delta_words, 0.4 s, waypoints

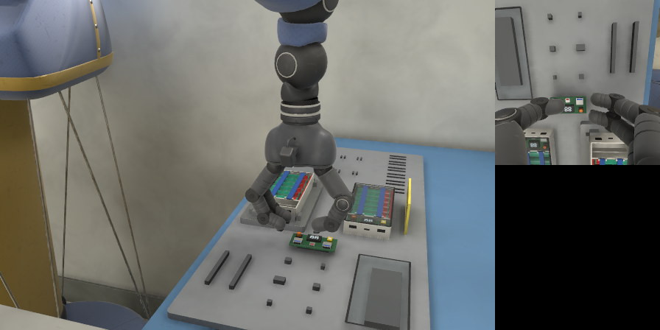R 85 381 710, 3 100 -6, -92 5 39, 38, tips 0 -31 159, 15 29 160, -15 29 160. Base. Camera 433, 0 36 93, 100 0 0

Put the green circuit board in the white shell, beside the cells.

R right 12 down 1 away 4 tipaway 2 cw 36 open 1t500500499i500500500m500500500 B500500500
